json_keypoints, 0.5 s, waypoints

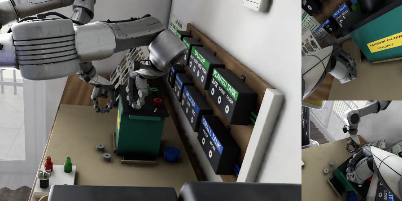R 638 -96 230, 0 0 -100, -35 94 0, 19, tips 15 31 134, 26 65 136, 7 68 135, -11 47 60. L 542 116 98, 1 0 -100, -90 -43 -1, 18, tips 16 -33 134, 26 -68 135, 6 -67 135, -11 -44 64. Base. Camera 516 -941 623, 18 90 -40, 98 -13 14
{"right": {"points": [637.3, -95.9, 350.1, 644.6, -113.9, 230.1, 631.1, -77.2, 230.1], "thumb": [15.4, 31.4, 134.1], "index": [25.6, 65.4, 135.7], "middle": [7.3, 68.0, 135.4], "ring": [-10.8, 46.9, 60.1]}, "left": {"points": [541.2, 115.9, 217.6, 524.5, 108.2, 97.5, 559.1, 124.5, 97.7], "thumb": [15.7, -33.1, 133.9], "index": [26.4, -67.8, 134.9], "middle": [6.4, -67.3, 135.0], "ring": [-10.8, -44.1, 63.8]}, "base": [0.0, 0.0, 0.000]}

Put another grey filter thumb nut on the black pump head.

{"right": {"points": [637.6, -95.8, 349.9, 642.4, -106.9, 229.9, 634.1, -84.3, 229.9], "thumb": [14.5, 42.7, 131.1], "index": [24.9, 61.4, 133.7], "middle": [7.0, 59.9, 132.3], "ring": [-10.7, 46.3, 60.2]}, "left": {"points": [545.2, 114.6, 324.9, 534.5, 109.7, 204.9, 555.3, 120.1, 204.9], "thumb": [16.3, -48.3, 128.7], "index": [24.6, -59.2, 132.6], "middle": [6.3, -60.5, 132.5], "ring": [-10.8, -46.3, 60.3]}}
